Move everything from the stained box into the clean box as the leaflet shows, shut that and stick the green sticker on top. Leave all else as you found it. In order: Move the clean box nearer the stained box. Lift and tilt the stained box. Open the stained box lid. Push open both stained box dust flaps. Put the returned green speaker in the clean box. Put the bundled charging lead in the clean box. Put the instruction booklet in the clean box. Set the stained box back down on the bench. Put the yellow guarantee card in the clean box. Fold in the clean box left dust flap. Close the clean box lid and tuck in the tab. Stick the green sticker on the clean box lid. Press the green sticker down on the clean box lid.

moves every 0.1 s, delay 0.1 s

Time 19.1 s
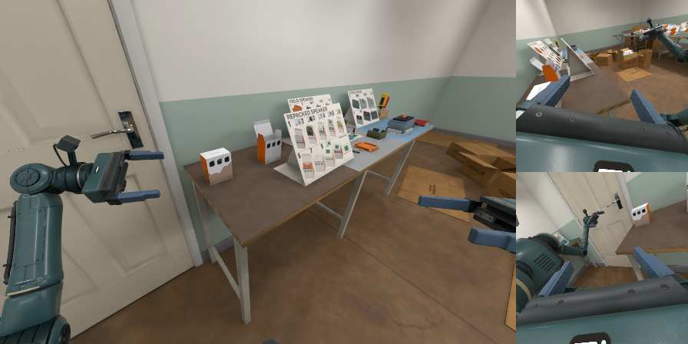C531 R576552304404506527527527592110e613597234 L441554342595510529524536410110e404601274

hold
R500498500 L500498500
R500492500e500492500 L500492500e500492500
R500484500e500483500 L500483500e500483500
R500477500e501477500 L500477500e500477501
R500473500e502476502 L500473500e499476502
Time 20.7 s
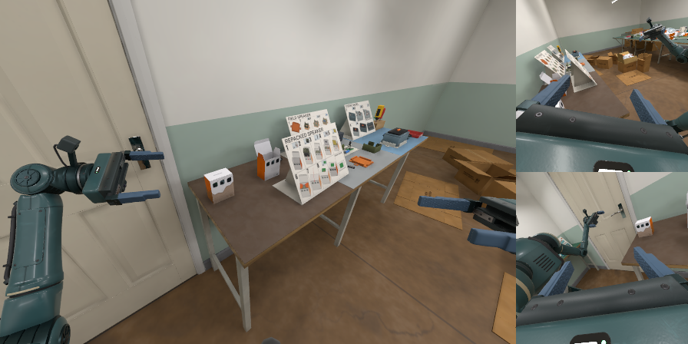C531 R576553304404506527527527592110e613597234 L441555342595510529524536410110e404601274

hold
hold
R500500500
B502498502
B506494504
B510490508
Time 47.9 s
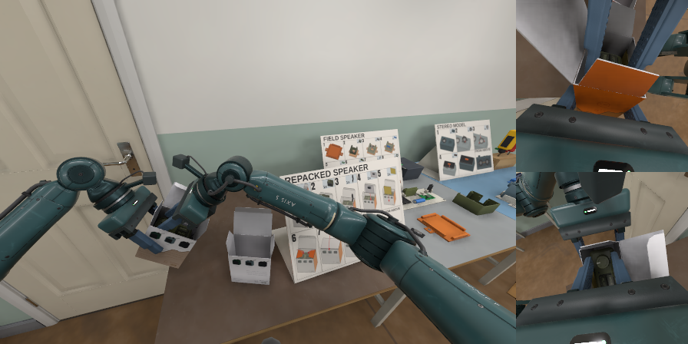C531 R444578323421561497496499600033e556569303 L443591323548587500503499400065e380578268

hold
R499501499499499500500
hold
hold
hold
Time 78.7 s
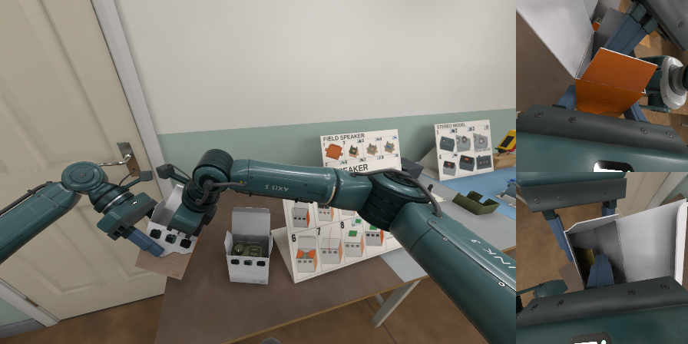C531 R452585323446583515512490599000e555547308 L447589319566574484503476403065e376572265

R495498512526506514500e514515499 L492498518526507514500
R497496510523505514500 L493497516524506513500
R505491502507497511500 L496498510515503508500
R514486494492489507510 L498499504506501503500
R514488490486486505500
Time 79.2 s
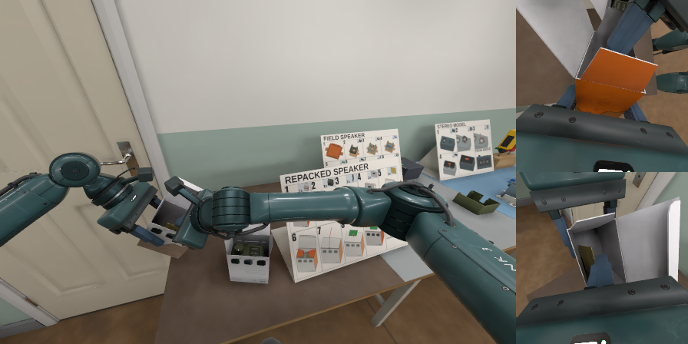C531 R452582326430560538520466592000e564552307 L443587326549587509495513401065e374568266

R509494490487488504500
R504498493492493502500e509498498
R501499497496497501500e503497499 Le501501500
R500500499
hold
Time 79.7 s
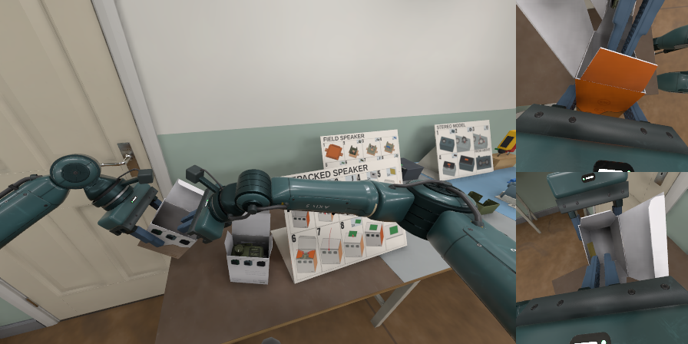C531 R455580322423561518508482598010e573550306 L443588326549587509495514401065e374568266

hold
hold
R495502505503503495490 L501501496494496498500
R489505509505505491500 L502502492487491495500
R485512508501502489500 L502502490483488493500
R486518504494499488500 L503501489481489492500
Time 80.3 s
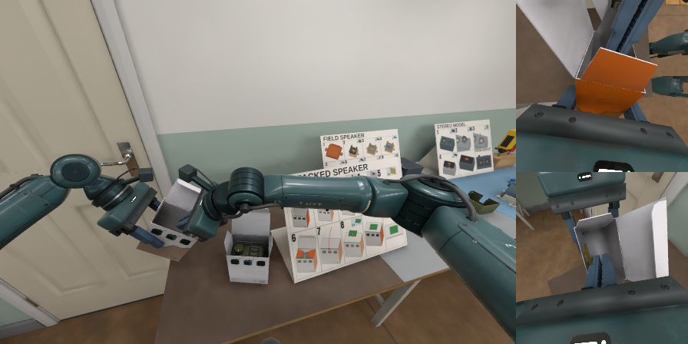C531 R453581324428565523510478597000e568548307 L444588325551586505501505400065e374569266

R492512494486498489500 L503499484479494491500
R498502483480499490500 L503497478477498491500
R502496478477500490500 L502494475476500490500
R502496477476501490500 L502493475476501490500
R501495477476501490500 L502493476476502490500
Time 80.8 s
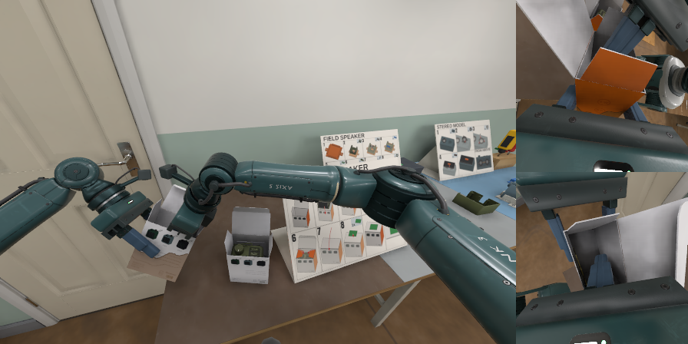C531 R450585320442582502507503600000e556545308 L445587315564573478510464407065e375570265

R502495477476500490500 L502492476476502490500
R502494477476500490500 L502491476477501490500
R502494478476501490500 L502490476477501490500
R501493478476501490500 L501489477476501490500
R501493480478501491500 L500490479478501490500
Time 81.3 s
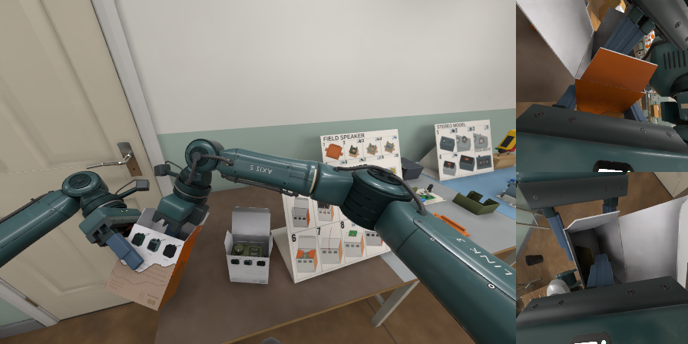C531 R451582308457583465513544589000e546546307 L446583302574545450498427431065e374572262

R501495487487500494500 L500494487486501494500
R501498495495500498500
L501499500
R500501501500500500500
hold
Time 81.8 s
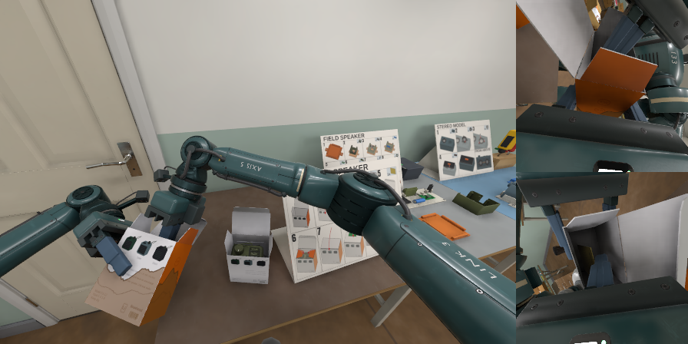C531 R451579302464577448518560578000e542547306 L446580296577526442490415449065e374573260

hold
R500502507510501504500 L499504508510501504500
R499504515520502508500 L498507516519502508500
R499504519524503511500 L498507520523502510500e501492512
R498503519524503511500 L497507520524502511500e499488510
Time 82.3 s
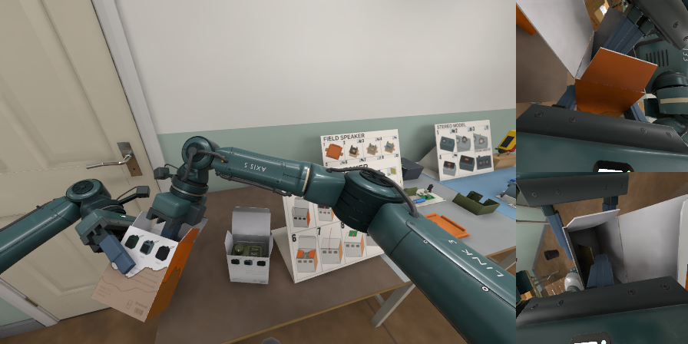C531 R451581305459582460516550585000e545546307 L446581300574538445494422437065e375573262

R498503518523503510500 L497506520524502511500
R498503518523503510500 L497505521523502510500
R499502519524503510500 L497504521523502510500
R499501519524503510500 L497503521523503510500
R499501519523503511500 L497502521524503510500
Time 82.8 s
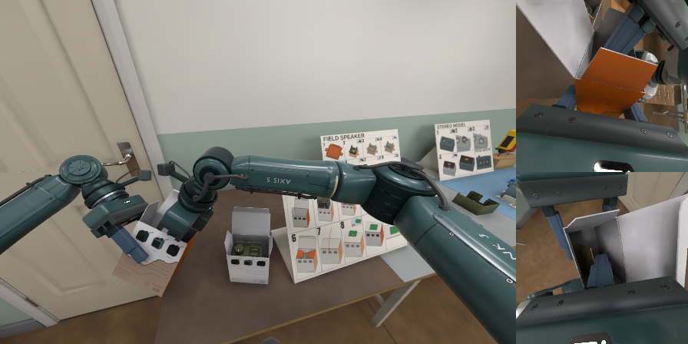C531 R450583315442582499515512598000e556543308 L444584310562571466502455411065e375569267

R498501519523503511500 L497502522524502510500
R499500519523503510500 L497501522523502510500
R499499518523503510500 L497499520522503510500
R500499514518504508500 L499498517517504508500
R500498511512505506500 L499498513512504506500
